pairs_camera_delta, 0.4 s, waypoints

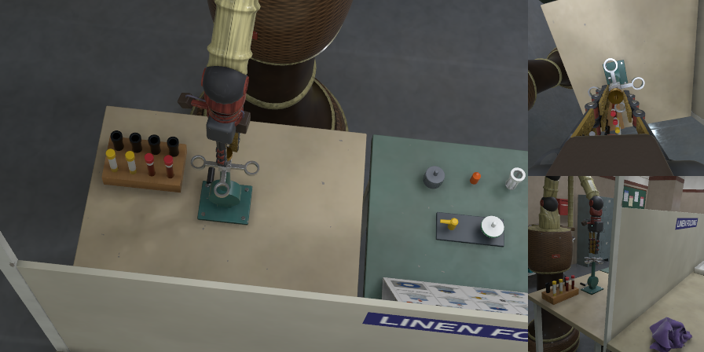R -81 -51 1835, -4 43 90, -27 87 -43, 28. Camera 1908, 4 -43 -90

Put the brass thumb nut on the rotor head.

position x=+0 y=+2 z=+4 rotation rx=-0.1 ry=+0.1 rz=+0.1 grip=-11
